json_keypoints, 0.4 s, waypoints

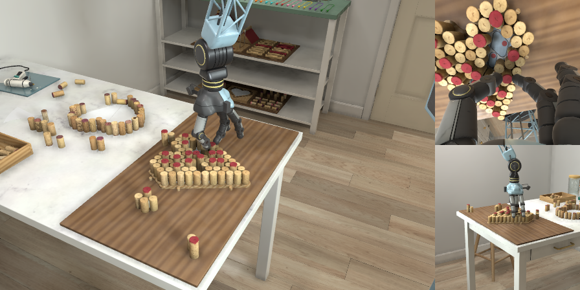R 636 -371 85, 0 -1 -100, -64 -77 1, 17, tips 0 -22 176, 30 97 176, 0 19 178, -30 95 176. Camera 534 640 722, 7 -84 -54, -99 -10 2
{"arm": {"points": [635.9, -370.2, 205.2, 647.8, -356.8, 85.1, 623.9, -385.4, 85.3], "thumb": [0.0, -21.7, 175.5], "index": [30.3, 96.6, 176.0], "middle": [0.0, 19.0, 177.9], "ring": [-30.3, 94.6, 176.2]}}

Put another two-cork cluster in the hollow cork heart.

{"arm": {"points": [635.4, -369.4, 200.2, 648.6, -354.7, 80.0, 622.4, -386.0, 80.3], "thumb": [0.0, -23.6, 175.8], "index": [30.3, 96.2, 176.1], "middle": [0.0, 21.1, 178.1], "ring": [-30.3, 94.3, 176.3]}}
